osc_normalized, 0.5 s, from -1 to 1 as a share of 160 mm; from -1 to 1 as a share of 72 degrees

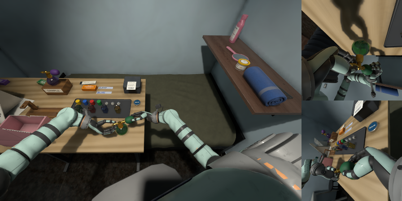R 429 -85 92, 1 100 5, 82 2 -57, 28, tips 14 16 105, 17 56 105, 4 57 105. L 432 8 96, -6 -100 0, 64 -4 77, 4, tips 13 -32 103, 19 -49 105, 5 -48 104. Base. Head -24 48. Camera 90 -32 652, 57 -27 -77, -41 -91 2

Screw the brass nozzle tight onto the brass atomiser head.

[-0.002, 0.001, 0.001, 0.000, 0.000, 0.000, 0.68, 0.000, 0.000, 0.000, 0.000, 0.000, 0.000, 0.000, 0.000, 0.000, -0.008, 0.001, -0.004, -0.043, -0.664, -0.002, 1.00, -0.009, 0.058, 0.041, 0.008, -0.024, 0.014, 0.005, -0.025, 0.018, 0.000, 0.000, 0.000, 0.000, 0.000]
